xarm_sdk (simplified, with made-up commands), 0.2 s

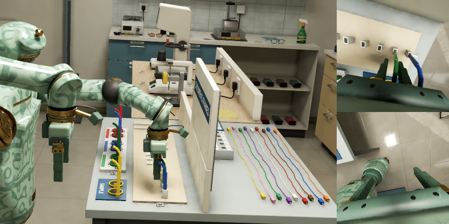R 286 -379 228, 0 0 -100, 0 -100 0, 110. L 541 -3 63, 3 -1 -100, 1 -100 1, 26. Base. Camera 440 -1661 751, 7 96 -28, 100 -6 6
right.set_servo_cartesian([286.1, -378.7, 227.6, 180.0, -0.1, 0.1])
right.set_gripper_position(850)
left.set_servo_cartesian([541.4, -2.9, 62.7, 179.5, -1.5, 0.6])
left.set_gripper_position(201)
base.move(0.0, 0.0, 0.0)

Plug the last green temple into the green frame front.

right.set_servo_cartesian([286.3, -378.9, 227.4, 180.0, -0.1, 0.1])
left.set_servo_cartesian([560.3, -3.2, 62.0, 180.0, -1.6, 0.1])
base.move(0.0, -0.1, 0.0)
